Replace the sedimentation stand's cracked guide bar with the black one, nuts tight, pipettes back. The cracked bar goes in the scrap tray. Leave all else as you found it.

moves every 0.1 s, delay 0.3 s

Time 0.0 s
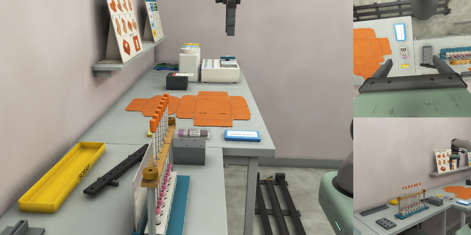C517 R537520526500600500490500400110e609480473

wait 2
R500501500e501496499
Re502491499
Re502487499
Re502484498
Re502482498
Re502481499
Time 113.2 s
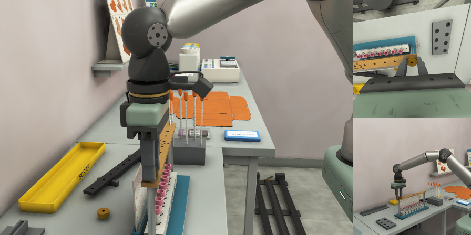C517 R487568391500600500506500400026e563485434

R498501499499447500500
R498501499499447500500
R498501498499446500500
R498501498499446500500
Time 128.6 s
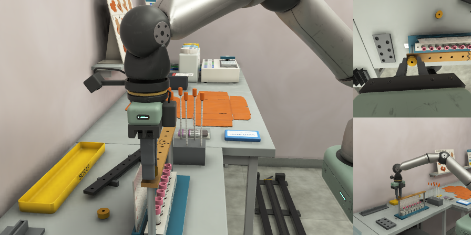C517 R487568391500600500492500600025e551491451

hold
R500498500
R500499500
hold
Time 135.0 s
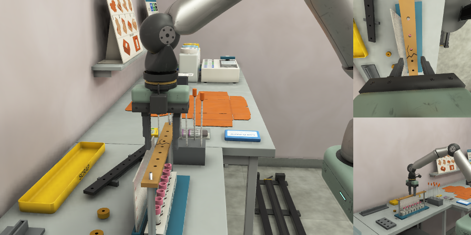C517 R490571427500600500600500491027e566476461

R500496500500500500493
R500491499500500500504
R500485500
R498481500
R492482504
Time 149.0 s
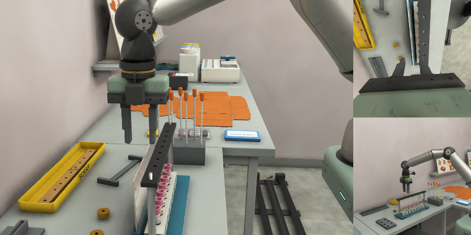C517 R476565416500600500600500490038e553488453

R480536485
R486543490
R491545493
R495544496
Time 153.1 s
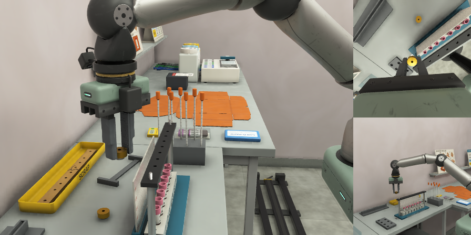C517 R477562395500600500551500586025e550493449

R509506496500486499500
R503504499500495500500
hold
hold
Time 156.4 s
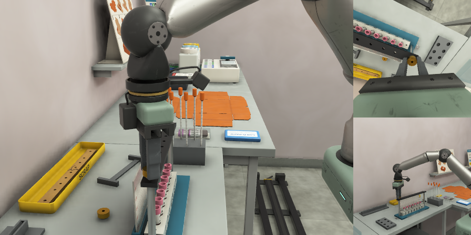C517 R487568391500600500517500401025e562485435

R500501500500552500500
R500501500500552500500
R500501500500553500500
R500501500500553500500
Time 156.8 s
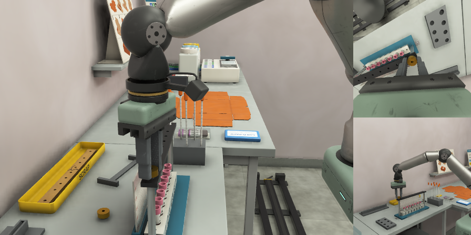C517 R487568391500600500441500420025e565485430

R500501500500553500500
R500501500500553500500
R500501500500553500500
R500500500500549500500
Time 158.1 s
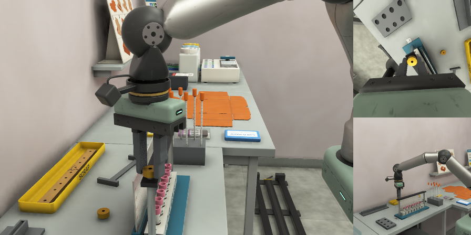C517 R487568391500600500414500552035e569487421

R500500500500447500500
R500500500500447500500
R500500500500447500500
R500500500500448500500
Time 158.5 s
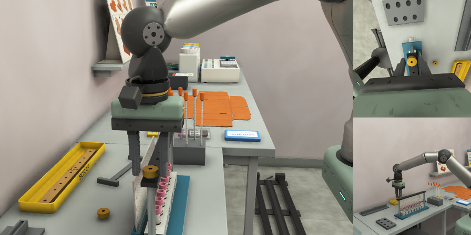C517 R487568391500600500400500491035e567486426

R500500500500448500500
R500500500500447500500
R500500500500447500500
R500500500500447500500
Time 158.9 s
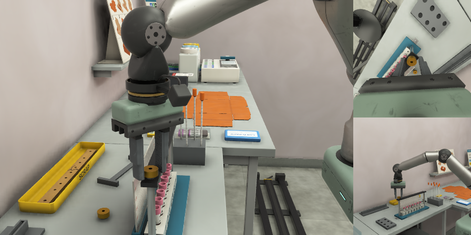C517 R487568391500600500437500422035e565485431

R500500500500447500500
R500501500501447500500
R500501500501448500500
R500500500500448499500
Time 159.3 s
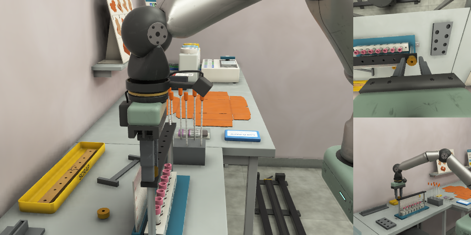C517 R487568391500600500513500401035e562485435

R500500500500447499500
R500500500500447500500
R500500500500447500500
R500500500500447500500
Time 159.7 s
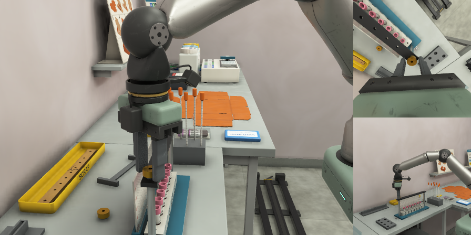C517 R487568391500600500580500440035e559486440

R500500500500448500500
R500500500500448500500
R500501500500447500500
R500501500500447500500
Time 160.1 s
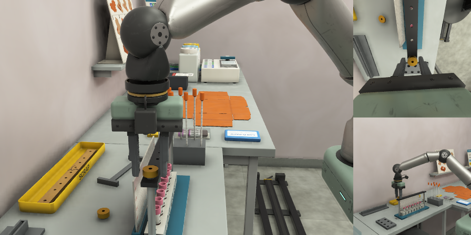C517 R487568391500600500599500517035e556487444

R500500500500448500500
R500500500500448500500
R500500500500451500500
R500500500500469500500
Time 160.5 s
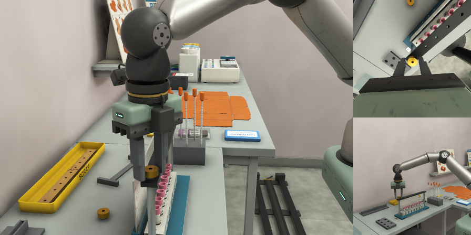C517 R487568391500600500556500583035e553489449

R500500500
hold
R500500500500500500487
hold
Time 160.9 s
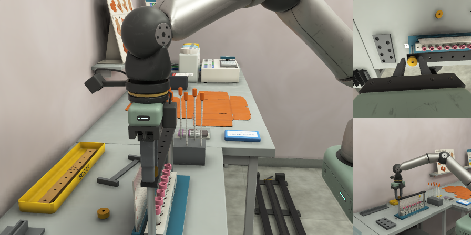C517 R487568391500600500502500600035e551491451

hold
hold
R500500499500504500500
R500500499500523500500
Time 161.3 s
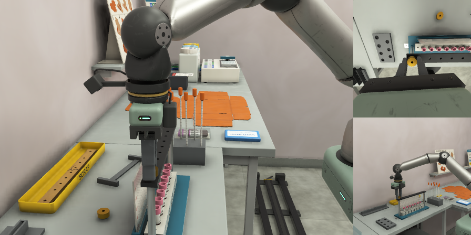C517 R487568391500600500502500600026e551491451

R500500499500542500500
R500500499500551500500
R500500499500553500500
R500500499500553500500
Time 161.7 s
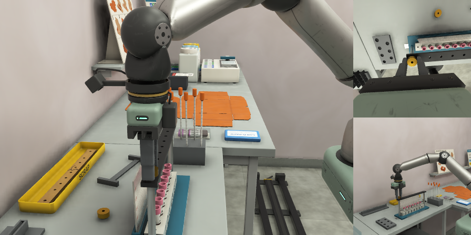C517 R487568391500600500526500597026e553490449

R500500499500553500500
R500500499500554500500
R499500499500554501500
R499500499500553501500
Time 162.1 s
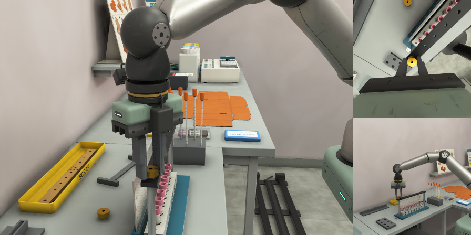C517 R487568391500600500587500550026e556488445

R499500499500553500500
R499500499500554500500
R499500499500554501500
R499500499500553501500
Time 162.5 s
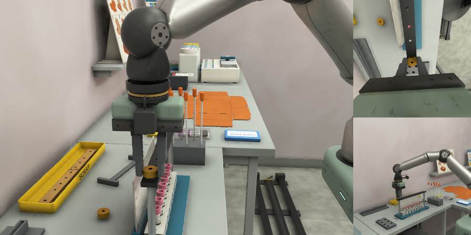C517 R487568391500600500596500472026e559486440

R499500499500553501500
R498500499500554501500
R498500499500554501500
R498500499500554501500
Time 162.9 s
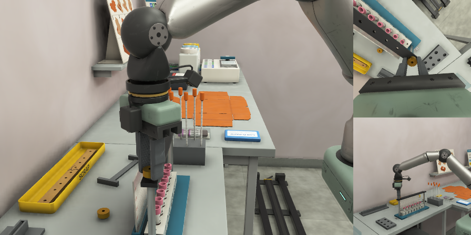C517 R487568391501600500546500411026e561486436

R498500499500553500500
R498500500500553500500
R498500500500554501500
R498500500501554501500
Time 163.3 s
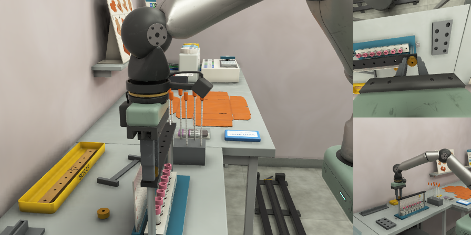C517 R487568391501600500467500405026e564486431

R499500500501554501500
R499500500500553501500
R499500500500553500500
R499499500500553500500
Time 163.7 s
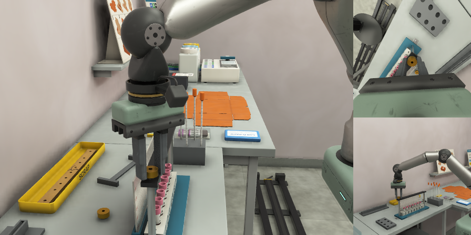C517 R487568391500600500409500458026e566486426

R499499500500549501500
R499499500500530501500
R499499500500511500500
hold
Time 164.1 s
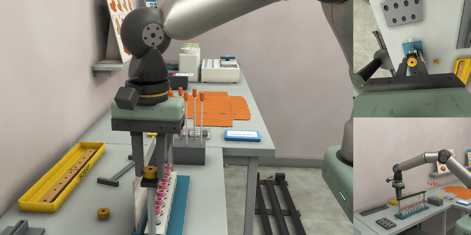C517 R487569391500600500407500536026e569487422

hold
R499499500500499501510
hold
hold
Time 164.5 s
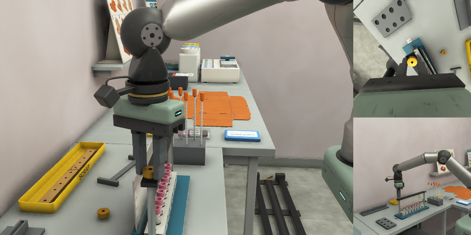C517 R487569391500600500415500553026e569487421

hold
R501500500500496500500
R501500500500478500500
R500501500500458500500
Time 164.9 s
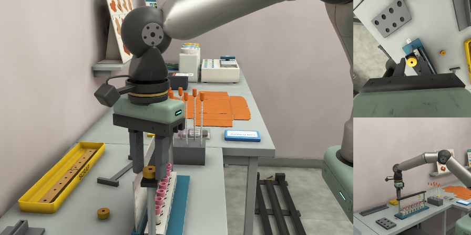C517 R486568391500600500415500552036e569487421

R499500501500449500500
R500500500500447500500
R500500500500447500500
R500500500501447500500
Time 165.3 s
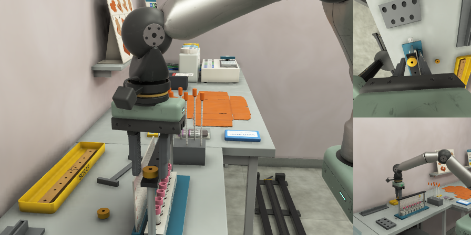C517 R487568391500600500400500502036e567486425

R500500500501447500500
R500500500500448499500
R500500500500448499500
R500500500500447500500
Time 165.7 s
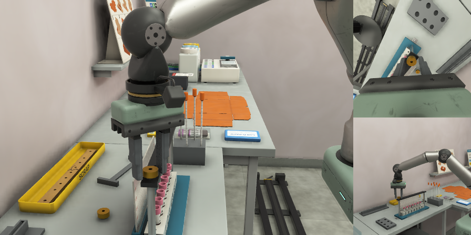C517 R487568391499600500430500429036e565485429

R500500500500447500500
R500500500500447500500
R500501500500447500500
R500500500500447500500
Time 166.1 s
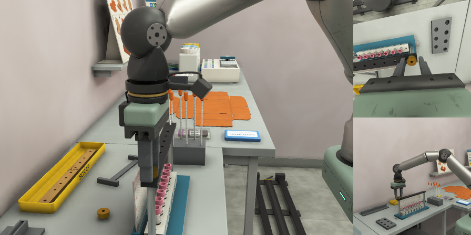C517 R487568391500600500503500400036e562486434

R500500500500448500500
R500500500500448500500
R500501500500447500500
R500500500500447500500
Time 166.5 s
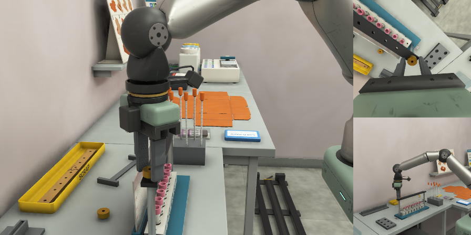C517 R487568391500600500574500433036e560486439

R500500500500447500500
R500500500500447500500
R500500500500447500500
R500500500500448500500
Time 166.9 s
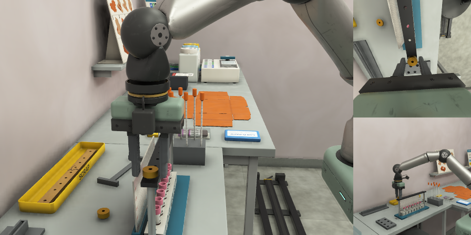C517 R487568391500600500600500507036e557487443

R500500500500448500500
R500500500500447500500
R500500500500447500500
R500501500500451500500
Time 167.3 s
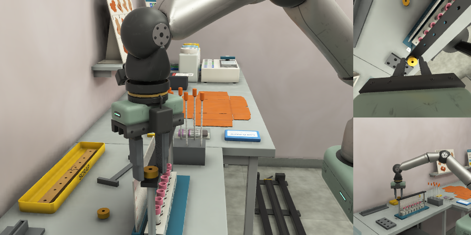C517 R487568391500600500564500576036e554489448

R500500500500470500500
R500500500500490500500
hold
R500500500500500500486
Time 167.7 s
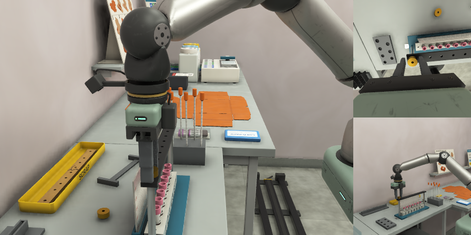C517 R487568391500600500504500600036e551491451

hold
hold
hold
R500500499500504500500
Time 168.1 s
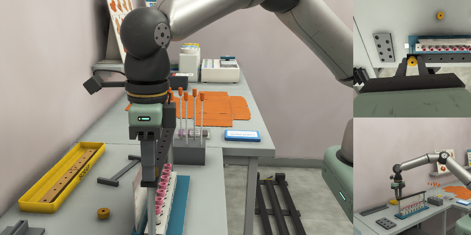C517 R486568391500600500502500600025e551491451

R501500499500523500500
R501500499500542500500
R500500499500551500500
R500500499500553500500
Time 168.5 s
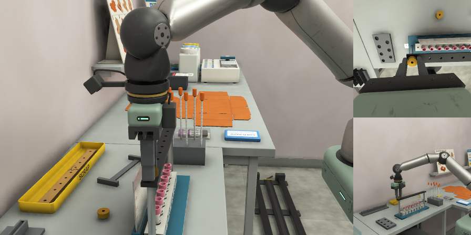C517 R486568391500600500517500599026e552490450

R500500499500554500500
R500500499500554500500
R500500498500553500500
R500500498500553500500
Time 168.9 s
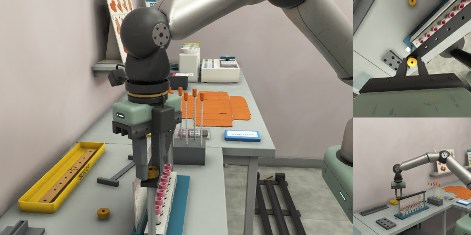C517 R487568391500600500582500558026e555488446

R499500498500554500500
R499500498500554500500
R499500498500554500500
R499500498500553501500
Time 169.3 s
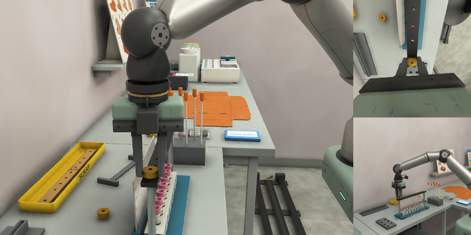C517 R487568391500600500598500481026e558487442

R498500498500553501500
R498500499500554501500
R498500499500554501500
R498500499500553501500
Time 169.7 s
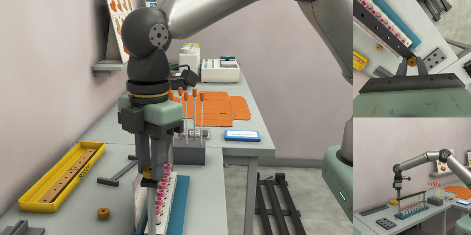C517 R487569391501600500555500416026e561486437

R498500499500553501500
R498500499500554501500
R498500500500554501500
R498500500500554500500
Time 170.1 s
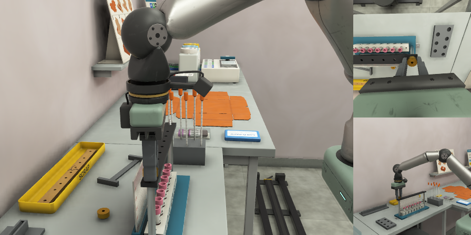C517 R487569391501600500478500402026e563485432

R498500500500554500500
R498500500501554501500
R498500500501554500500
R499500501500553500500
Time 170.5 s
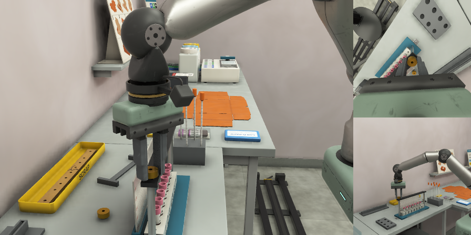C517 R487569391501600499414500449026e566486428

R499500501500553501500
R499499501500550501500
R499499500500531500500
R499499500501511500500
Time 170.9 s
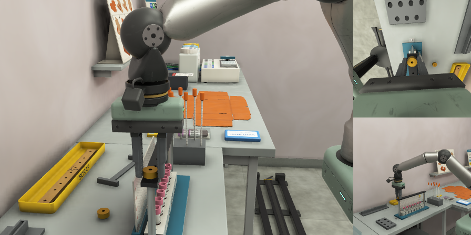C517 R487569390500600500404500527026e568487423

hold
hold
R500499500500499501510
hold
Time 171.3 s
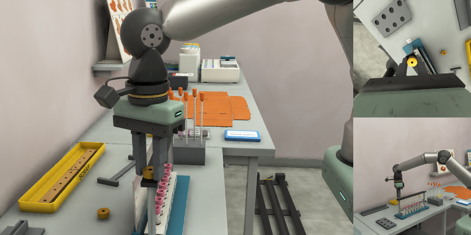C517 R487569391501600500415500553026e569487421

R500500501
hold
R500500500500496500500
R500500500500478500500
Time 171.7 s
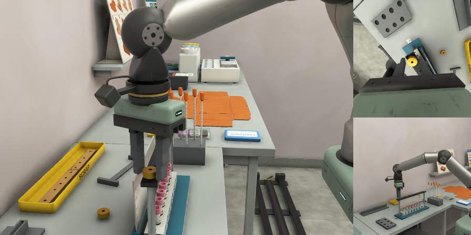C517 R487569391500600500415500552036e569487421

R500500500500458500500
R500500500500449500500
R500500500500447500500
R500500500500447499500
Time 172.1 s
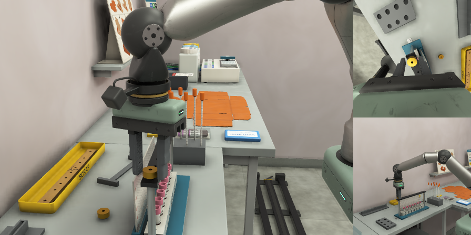C517 R487569391500600500402500522036e568486423

R500500500500447499500
R500500500500447500500
R500500500500447500500
R500500500500448500500
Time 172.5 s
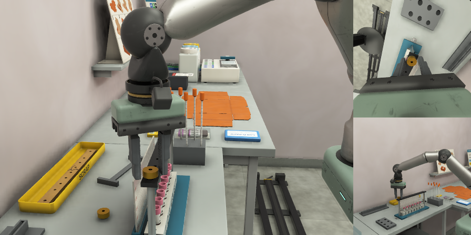C517 R487569391500600500417500444036e565486428

R500501500500447500500
R500500500500447500500
R500500500500448500500
R500500500500448500500
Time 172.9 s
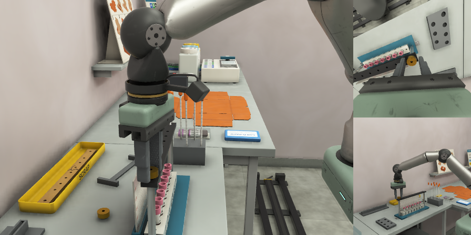C517 R487569391500600500483500401036e563486433

R500500500500447500500
R500500500500447500500
R500500500500448500500
R500500500500448500500
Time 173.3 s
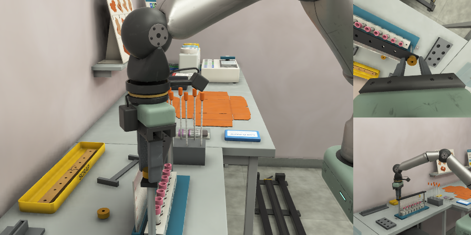C517 R487569391500600500559500419036e560486437

R500500500500447500500
R500500500500447500500
R500500500500447500500
R500501500500447500500
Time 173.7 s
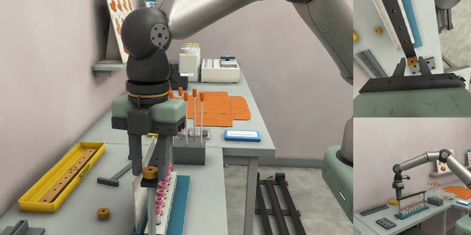C517 R487569391500600500599500487036e558487442

R500501500500448500500
R500500500500448500500
R500499500500447500500
R500500500500447500500
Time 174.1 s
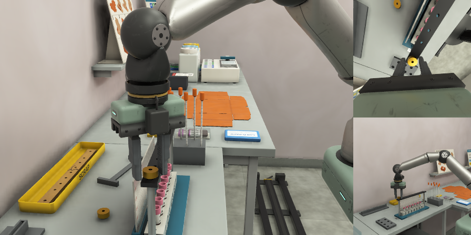C517 R487569391500600500578500562036e554488447

R500501500500451500500
R500500500500470500500
R500500500500490500500
hold
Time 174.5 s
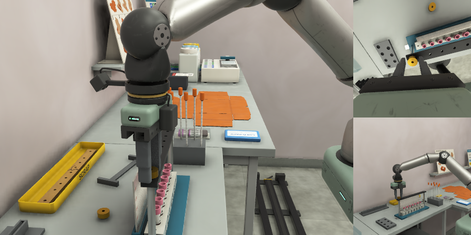C517 R487569391500600500512500599036e551491451

R500500500500500500486
hold
hold
hold
